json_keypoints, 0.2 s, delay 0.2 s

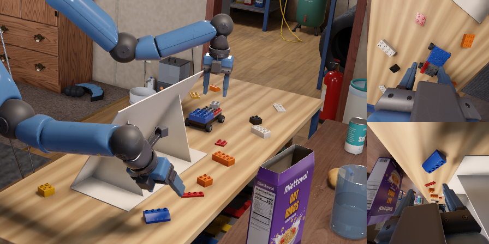R 668 -153 947, 21 61 -76, -98 12 -18, 73. L 609 445 995, 0 0 -100, -99 -15 0, 54. Base. Camera 1102 -1385 1687, -28 87 -39, 94 34 7
{"right": {"points": [642.9, -226.6, 1038.7, 713.8, -158.9, 955.4, 622.9, -147.9, 939.0]}, "left": {"points": [609.1, 444.9, 1114.6, 572.6, 439.1, 994.6, 645.6, 450.0, 994.6]}, "base": [0.0, 0.0, 0.000]}

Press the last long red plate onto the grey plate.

{"right": {"points": [644.2, -189.9, 1004.7, 719.5, -114.2, 932.8, 630.9, -86.0, 929.9]}, "left": {"points": [609.0, 445.3, 1114.5, 572.6, 439.5, 994.5, 645.6, 450.2, 994.5]}}
